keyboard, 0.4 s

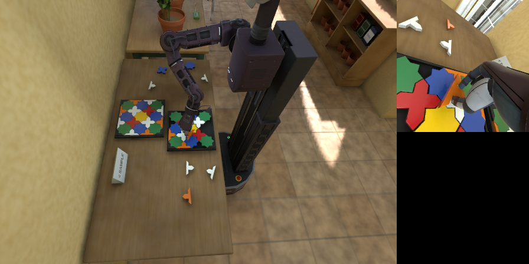R 1 917 570, -1 100 0, -46 -1 -89, 8, tips 15 25 104, 16 54 105, 6 38 52, -9 36 47, -18 35 43. Base. Camera 979, 5 85 53, 100 -6 0

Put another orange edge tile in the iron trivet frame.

> d4 f3 w48 q29 x8
